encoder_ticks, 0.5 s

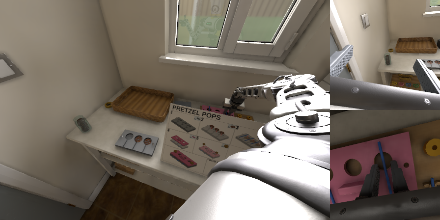R joints 50 79 -94 45 -66 40 15, 305 -735 41, 16 -22 -96, -82 -58 0, 21. L joints -5 38 64 113 114 -87 121, 339 423 423, 77 -63 -7, -61 -71 -35, 110. Torso joints 474. Base. Head -36 42. Camera 108 -49 574, 60 -44 -67, -59 -81 0
2614,2950,981,2565,1292,2499,2224,21,1989,2481,2775,3335,3340,1060,3425,110,474,0,0,2048,1637,2526

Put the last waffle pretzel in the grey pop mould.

2645,3053,982,2703,1210,2506,2320,21,1989,2481,2776,3335,3341,1060,3426,110,474,0,0,2048,1638,2526
